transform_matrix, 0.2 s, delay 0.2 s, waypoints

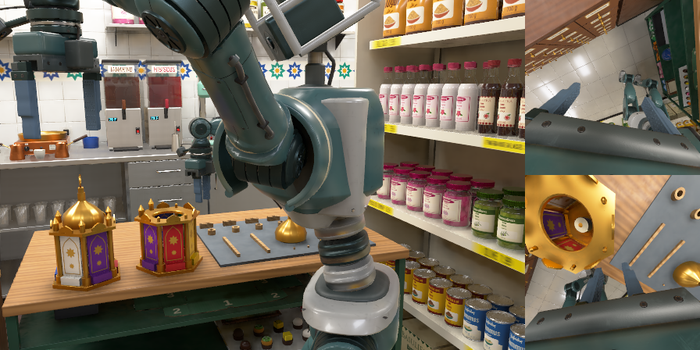R 447 -363 205, -1 0 -100, -10 -99 0, 34. L 305 359 484, 0 0 -100, 0 -100 0, 110. Base. Camera -164 897 538, 31 -93 -19, -95 -32 -1
right matrix: 0.995 -0.101 -0.011 0.447 -0.101 -0.995 -0.001 -0.363 -0.011 0.002 -1.000 0.205; gripper: 0.034
left matrix: 1.000 0.001 0.000 0.305 0.001 -1.000 -0.001 0.359 0.000 0.001 -1.000 0.484; gripper: 0.110
base: 0.000 0.000 0.000

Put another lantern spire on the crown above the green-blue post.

right matrix: 0.993 0.115 -0.007 0.369 0.115 -0.993 -0.002 -0.416 -0.007 0.001 -1.000 0.178
left matrix: 1.000 0.001 0.000 0.305 0.001 -1.000 0.000 0.360 0.000 0.000 -1.000 0.483
